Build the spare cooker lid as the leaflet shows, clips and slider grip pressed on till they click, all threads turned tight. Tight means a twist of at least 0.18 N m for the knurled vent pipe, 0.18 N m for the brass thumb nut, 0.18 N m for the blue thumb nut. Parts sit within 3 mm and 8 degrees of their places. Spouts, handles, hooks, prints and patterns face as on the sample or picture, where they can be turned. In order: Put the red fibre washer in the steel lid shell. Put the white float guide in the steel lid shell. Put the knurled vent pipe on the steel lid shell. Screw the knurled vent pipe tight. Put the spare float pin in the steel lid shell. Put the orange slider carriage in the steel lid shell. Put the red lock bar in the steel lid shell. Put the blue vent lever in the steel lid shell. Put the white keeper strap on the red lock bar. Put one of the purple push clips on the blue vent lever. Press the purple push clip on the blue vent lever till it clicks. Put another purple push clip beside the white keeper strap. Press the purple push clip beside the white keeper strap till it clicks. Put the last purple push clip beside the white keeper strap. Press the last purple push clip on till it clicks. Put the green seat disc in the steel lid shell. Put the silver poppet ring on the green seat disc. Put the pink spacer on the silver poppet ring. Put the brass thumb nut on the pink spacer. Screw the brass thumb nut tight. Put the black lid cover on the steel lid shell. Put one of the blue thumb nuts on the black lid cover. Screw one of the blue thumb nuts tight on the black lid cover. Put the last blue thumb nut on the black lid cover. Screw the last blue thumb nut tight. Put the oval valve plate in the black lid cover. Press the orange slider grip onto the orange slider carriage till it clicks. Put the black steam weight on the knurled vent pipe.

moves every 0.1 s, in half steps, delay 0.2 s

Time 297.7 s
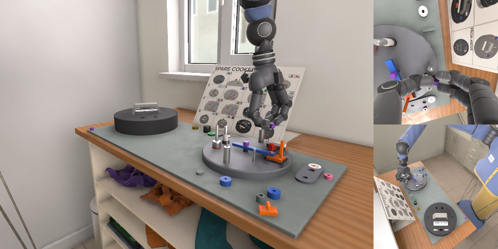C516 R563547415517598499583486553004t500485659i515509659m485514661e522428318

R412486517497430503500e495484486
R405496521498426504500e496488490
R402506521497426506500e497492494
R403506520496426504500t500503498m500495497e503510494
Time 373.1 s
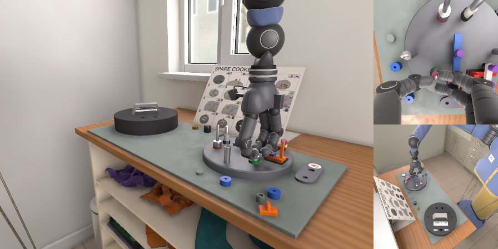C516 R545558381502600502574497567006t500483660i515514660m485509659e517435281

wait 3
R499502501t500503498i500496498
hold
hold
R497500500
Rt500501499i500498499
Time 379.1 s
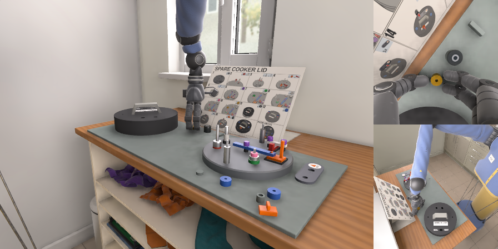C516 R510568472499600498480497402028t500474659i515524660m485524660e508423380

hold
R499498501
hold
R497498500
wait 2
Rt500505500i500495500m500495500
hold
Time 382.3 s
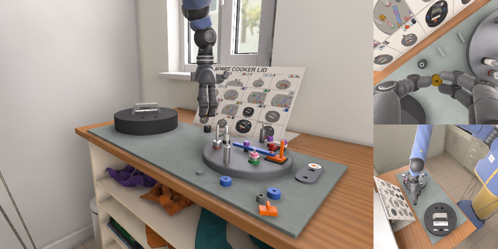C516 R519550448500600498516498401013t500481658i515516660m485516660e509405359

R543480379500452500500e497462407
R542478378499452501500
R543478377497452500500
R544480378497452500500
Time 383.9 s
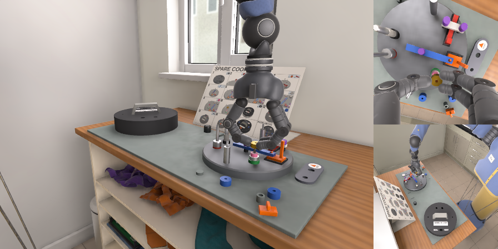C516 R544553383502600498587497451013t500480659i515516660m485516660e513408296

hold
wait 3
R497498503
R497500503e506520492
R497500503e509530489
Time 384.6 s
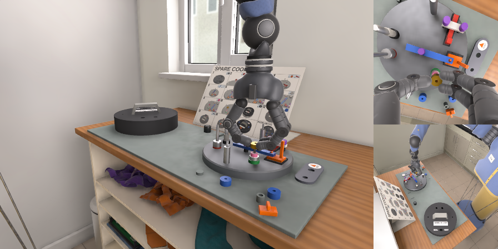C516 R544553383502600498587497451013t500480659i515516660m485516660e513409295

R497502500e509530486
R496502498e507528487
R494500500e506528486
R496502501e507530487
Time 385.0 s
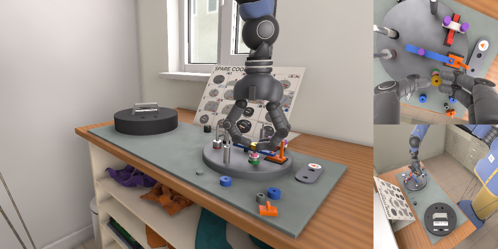C516 R544554383502600498587497451013t500480659i515516660m485516660e514413293

R499506501e507526490
R499506501e506522494
hold
hold
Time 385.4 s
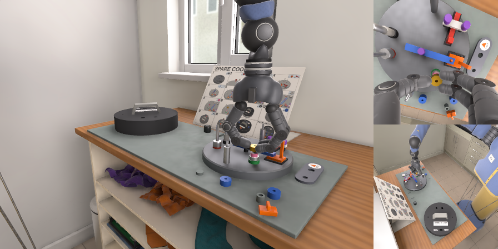C516 R543555383502600498587497451013t500480659i515516660m485516660e516418291

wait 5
Ri500498499m500497498
Rt500501499i500499499m500499499
R497496500t500499500i500501500m500501500
Rt500498500i500502500m500502500
Rt500497500i500503500m500503500
Rt500496500i500504500m500504500
Ri500504500m500504500
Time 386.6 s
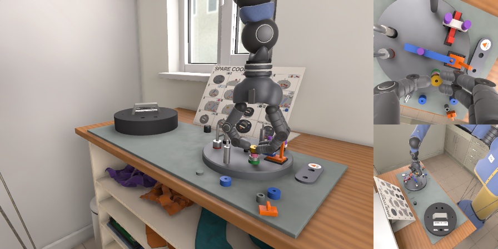C516 R543555383502600498587497451015t500479659i515517660m485517660e516419291

Rt500499500m500504500
Ri500502500
hold
hold
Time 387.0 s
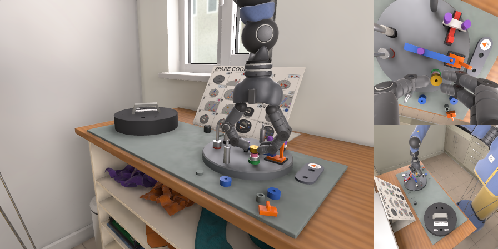C516 R543555383502600498587497451023t500475659i515521660m485521660e516419291

R497496503
R497494503
R497482500
R497468500
R496454501
R496448501
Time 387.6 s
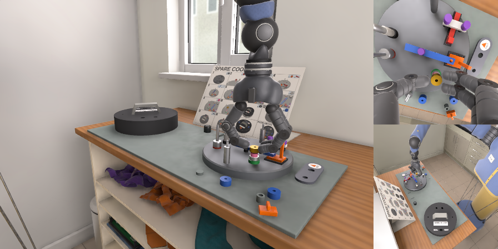C516 R543554383502600498587497451024t500476659i515522660m485523660e515419291

R499460501
hold
hold
hold
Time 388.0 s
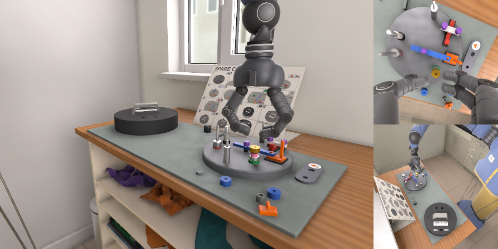C516 R543545383502600498587497451024t500476659i515522660m485523660e514414289

hold
Rt500496504i500505504m500504504
R496496501t500480514i500522515m500521515
Rt500454520i500547520m500546520
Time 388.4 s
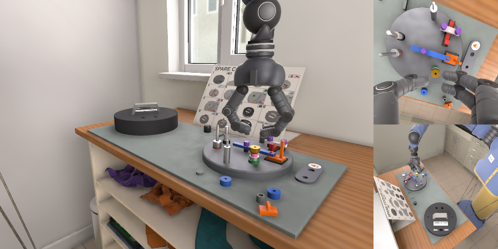C516 R544545383502600498587497451024t500476659i515522660m485523660e514414289

Rt500446515i500554515m500554515
Rt500453504i500547504m500547504
Ri500526498m500526498
Rt500487497i500513497m500513497
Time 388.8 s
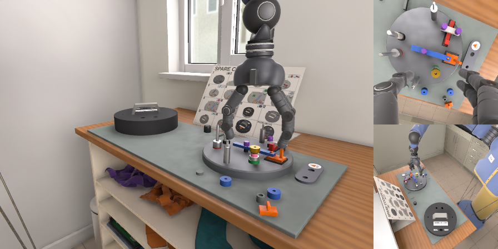C516 R543545383502600498587497451121t500427680i515571681m485571681e514414289

hold
Rt500500499i500500499m500500499
R497492500t500510500i500490500m500490500
R497484500t500512500i500488500m500488500
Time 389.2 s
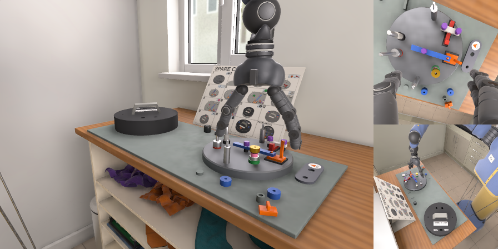C516 R543545383502600498587497451152t500408677i515590678m485590678e514414289

R496476501t500511500i500489500m500489500
R496474501t500508499i500489499m500490499e496488498
R497472500500496500500t500506500i500489500m500489500e494486497
R497472500500492500500t500505500i500489500m500489500e494488497
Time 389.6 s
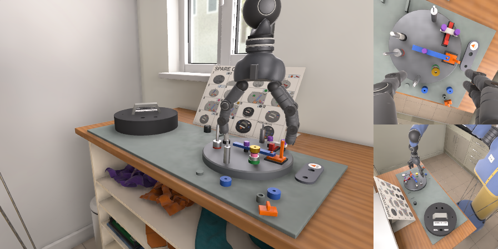C516 R543542383502600498587497451133t500421677i515577678m485577679e513413288

R496478501500486500500t500506500i500488500m500488500
R496488501500482500500t500507500i500488500m500489500
R496506501500480500500t500508500i500488500m500489500
R496520501500480500500t500508500i500488500m500488500
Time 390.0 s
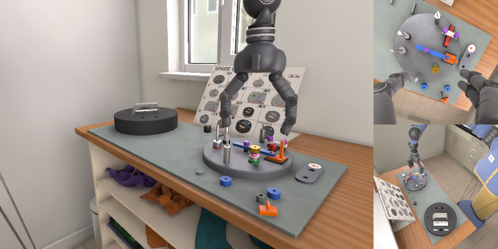C516 R543537383502600499591497458112t500429677i515563678m485563678e511410288

R496526501499482499500t500509500i500488500m500488500
R499526501500486497500t500509500i500488500m500488500
R499522501501492499500t500509500i500488500m500488500
R497520500t500509500i500488500m500488500
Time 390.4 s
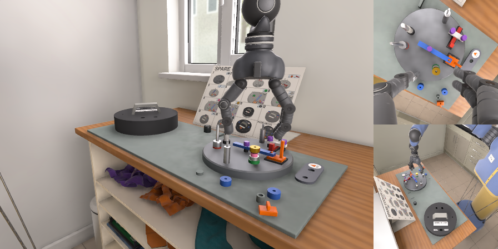C516 R543542383503600499596497471088t500439677i515549678m485549678e512411288

R497518500t500509500i500488500m500488500
R496516501t500511500i500488500m500488500
R496512501t500511500i500488500m500488500
R496510501t500512500i500495500m500494500
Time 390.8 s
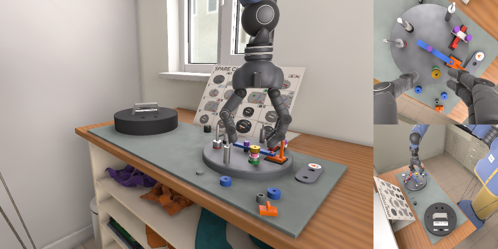C516 R543547383503600499596497473064t500449677i515535678m485536678e513414289

R497510500t500512500i500495500m500494500
R499508501t500513500i500497500m500496500
R499506501t500513500
R497504500t500503499i500496499m500496499
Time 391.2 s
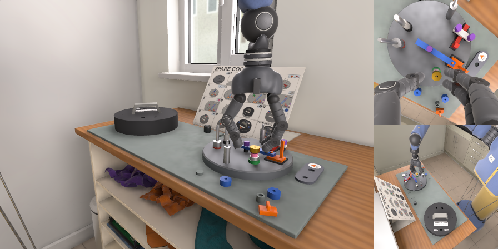C516 R543550383503600499596497473041t500464677i515527678m485527678e514416289

R497502500t500502500i500499500m500499500
Rt500503500
Rt500504500m500501500
R496496501
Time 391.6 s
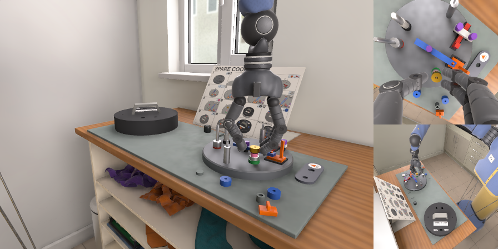C516 R543551383503600500596497473030t500471677i515523678m485523678e514417289

hold
hold
R499496501500522500500t500505500i500495500m500495500e503502506
R499496501500548500500
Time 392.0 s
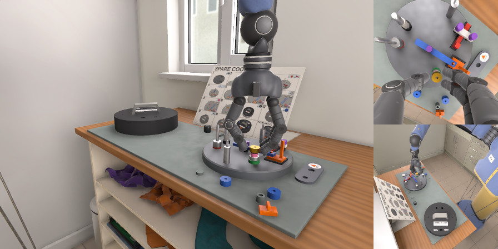C516 R543551383503600500596497473027t500474677i515524678m485524678e514417289

R499498501500572500500t500505500i500495500
R499498501500590500500t500505500i500495500m500495500
R500498503500598500500t500505500i500495500m500495500e508526506
R500498503500600500500t500501500i500499500m500495500
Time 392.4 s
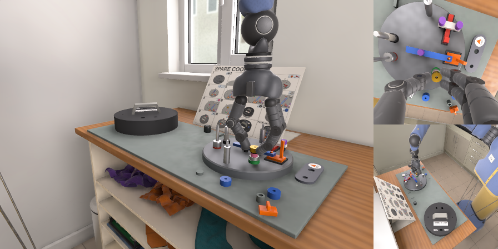C516 R543551383502600498578497437018t500479677i515519678m485519678e515418290

R500498503500600500500t500503499i500498500m500499500
R501498501500598500500t500507497i500495498m500497498e506522497
R500498500500600500500t500511496i500492497m500494497
R499498501500600500500t500512496i500492497m500493497
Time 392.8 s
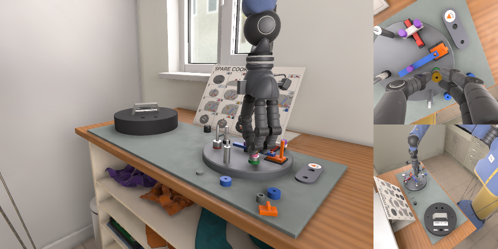C516 R544551383500600497514497401016t500480677i515518679m485517679e516423289

R499498499500600500500t500511496i500492497e504524493
R499496499500598500500i500492497
R497496500500598500500m500493498
R497496500500600500500e503528489
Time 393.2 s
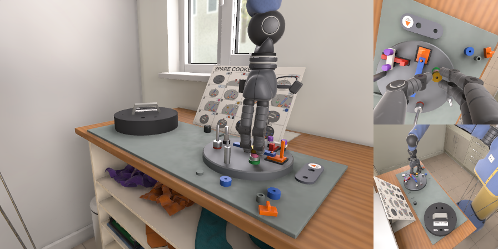C516 R544551383498600498443497418013t500481677i515517678m485517678e517427288

R497496497500600500500
R496498498500598500500e500522486
R496496498500596500500
R497496500500596500500
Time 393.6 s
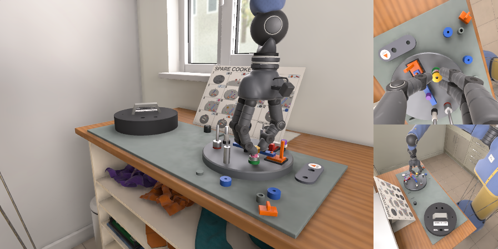C516 R544551383497600500402497479013t500481677i515517678m485516678e517432285

R497498500500596500500e500522486
R497498500500594500500
R497496500500594500500
R496496501500596500500e499518487
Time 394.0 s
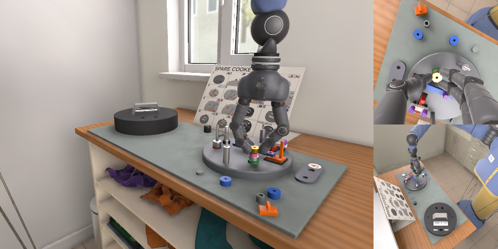C516 R544551382497600502412497548013t500481677i515517678m485517678e517436281

R494498500500596500500
R494496500500594500500
R494496500500594500500e500518492
R496498501500596500500
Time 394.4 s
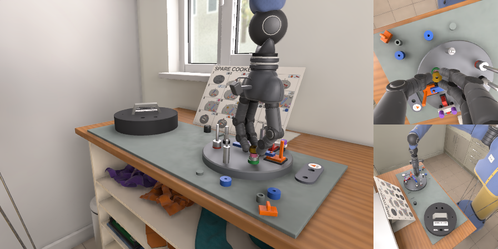C516 R544551382499600503466497594013t500481677i515517678m485517678e517440279

R496498501500596500500e500510494
R494496503501594499500
R496496504500594500500
R497498503500596500500e503514500
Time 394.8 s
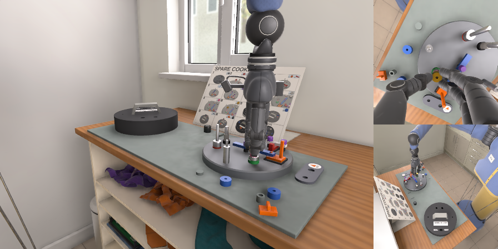C516 R543551382501600503535497593013t500481677i515517678m485516678e517443278

R497498503500594500500
R494496503500590500500e503506506
R497496503500578500500e501484510
R497498503500544500500e500476508
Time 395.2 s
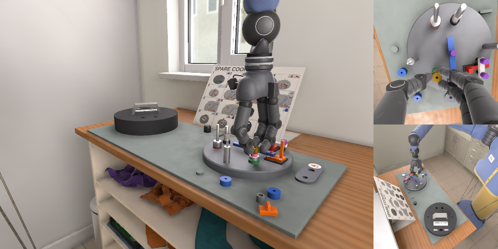C516 R543552382503600501587497548013t500481677i515517678m485517678e518445278

hold
R497496500
R497496500500500500500t500509496
Rt500508497i500493498m500494498
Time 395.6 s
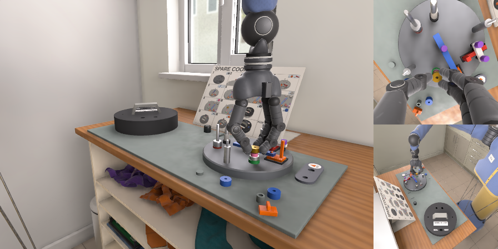C516 R543552383503600501597497523013t500481677i515517678m485516678e518441280

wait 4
R494496500
hold
hold
R499496501500492500500e499494496
R499496501500482500500t500503499i500497499m500497499e499488501
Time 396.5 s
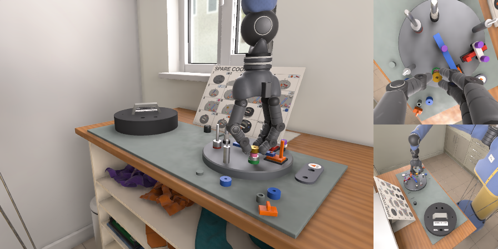C516 R543551382503600501597497523013t500481677i515517678m485517678e518441280

R497496500500470500500t500499500i500501500m500501500
R497496500501458499500t500498500i500502500m500502500
R497496500501436499500t500497500i500503500m500503500e496490493
R497496500499416499500t500496500i500504500m500504500
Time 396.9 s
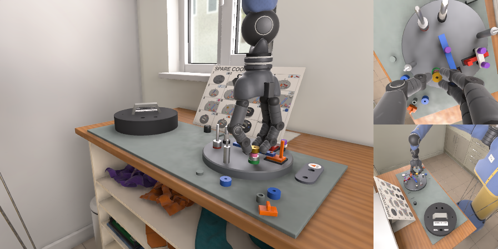C516 R543551382503600501592497539015t500480677i515518679m485517678e517439280

R499496501499408499500t500497500i500503500
R500498500500406500500e499494501
R501496499500406500500m500501500
R500494500500406500500
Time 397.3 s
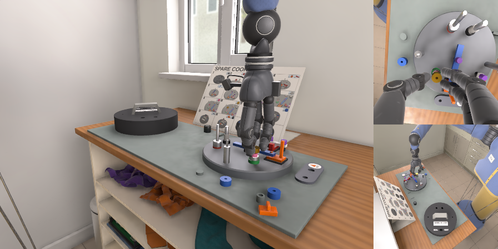C516 R543551382502600503553496585023t500477677i515522679m485521678e517437279

R497498500500406500500e500488508
R499498501500406500500
R500496503499408499500
R499496501499408499500e501486513
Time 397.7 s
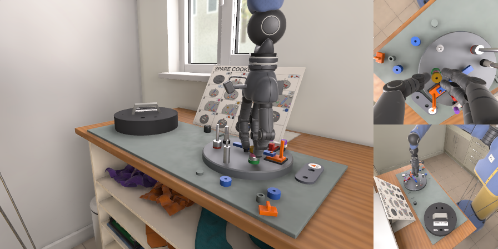C516 R543551382499600504485496599023t500476677i515522679m485522678e516434279

R499496501500406500500
R499496501500406500500e500480514
R500496503500406500500
R498496504499404499500
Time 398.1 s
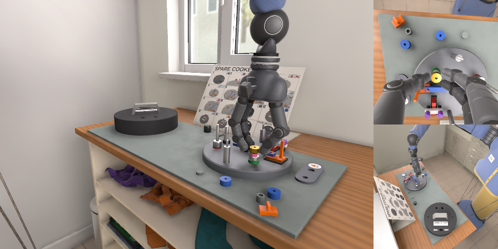C516 R544551382497600502424496565023t500476677i515522679m485522678e516431282

R498498504499402499500e502484523
R497496503500402500500
R497496503500402500500e499478520
R496498501500402500500
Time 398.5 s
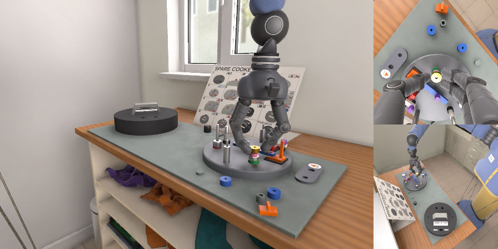C516 R544551383496600500400496499023t500476677i515522679m485522678e516426286

R496496504500402500500e498476521
R496496504500402500500
R496496501499402499500
R496496501500400497500e497478517
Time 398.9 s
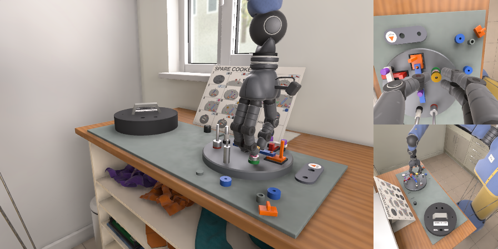C516 R544551383497600498427496432023t500476677i515522679m485522678e516420290

R496498501500400500500
R496496501500400500500e494474514
R494496503500398500500
R493496501500398500500
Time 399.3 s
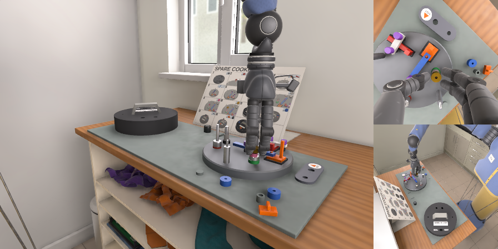C516 R544551383499600496492496400023t500476677i515522679m485522678e515415294

R496498498500400500500
R496498498500402500500e493478507
R496496498500402500500
R496494501500406500500
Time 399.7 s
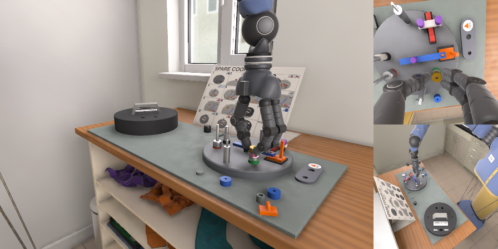C516 R543552383502600497563497422023t500476677i515522679m485522678e513409296

R496496501500436500500
R497496500500474500500
R497498500
hold
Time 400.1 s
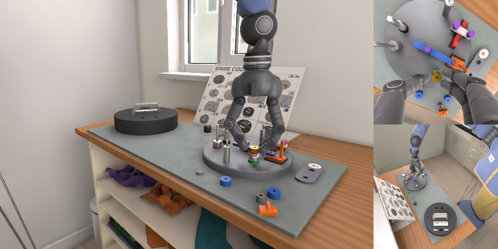C516 R543551383503600499595497468023t500476677i515522679m485522678e512405297

hold
hold
R497496503501524499500t500506500i500494500m500495500e507520493
R497496503501550499500
R500498500500574500500i500494500m500495500
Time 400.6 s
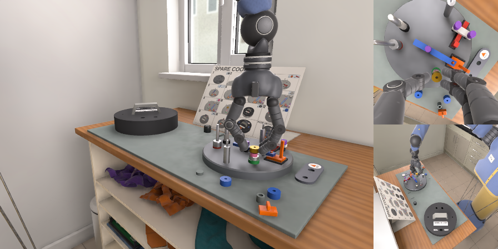C516 R543551383503600499595497468023t500476677i515522679m485522678e512405297

R500498503500590500500t500501500i500499500m500498500
R499498501500598500500t500505498i500497499m500497499
R499498501500598500500t500509497i500494498m500495498e510528499
R499498501500598500500t500512496i500492497m500492497
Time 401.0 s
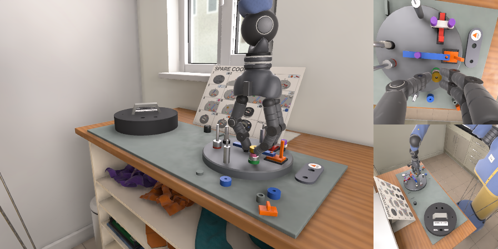C516 R543551383502600498567497426016t500480677i515518679m485518679e513410295

R500498500500600500500t500511496i500492497
R500498500500600500500t500511496i500492497m500492497e509532495
R499496499500600500500
R499498499500600500500
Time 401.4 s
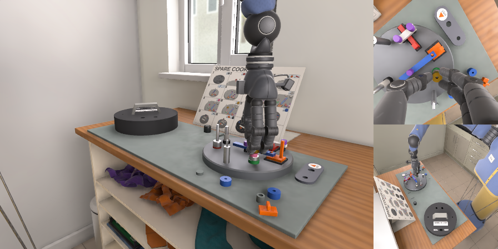C516 R544551383500600497499497400013t500481677i515517678m485517678e515416293

R499498499500598500500e506528489
R500496500500598500500
R497498500500600500500
R497498500500600500500e503528483
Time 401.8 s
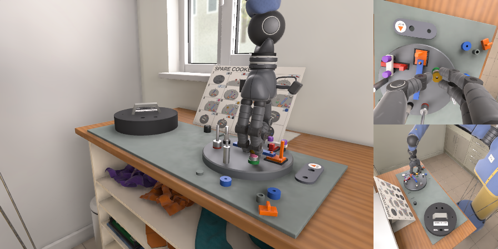C516 R544551383498600498431497427013t500482677i515517678m485517678e516421290

R497496500500598500500
R497498500500596500500
R497498500500596500500e502524484
R496498498500596500500
